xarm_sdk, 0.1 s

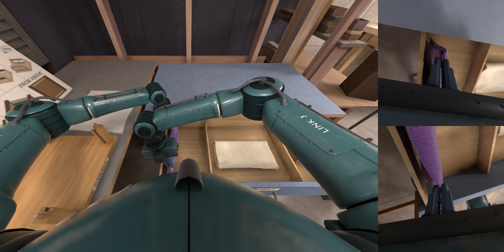R 307 74 771, -15 -22 -96, 4 -98 21, 4. L 519 79 770, 16 -19 -97, -5 -98 19, 5. Base. Head 0 50. Camera 106 0 1242, 64 0 -77, 0 -100 0
right.set_servo_cartesian([307.4, 74.3, 771.3, 167.5, 9.1, 0.1])
right.set_gripper_position(34)
left.set_servo_cartesian([518.7, 79.0, 769.5, 168.9, -9.3, -1.0])
left.set_gripper_position(35)
base.move(0.0, 0.0, 0.0)
head.move(0.0, 50.0)

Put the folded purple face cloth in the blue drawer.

right.set_servo_cartesian([306.5, 48.7, 733.5, 170.5, 9.1, 0.1])
right.set_gripper_position(0)
left.set_servo_cartesian([518.6, 53.4, 731.6, 172.0, -9.8, -1.0])
left.set_gripper_position(0)
base.move(0.1, -0.1, 0.0)
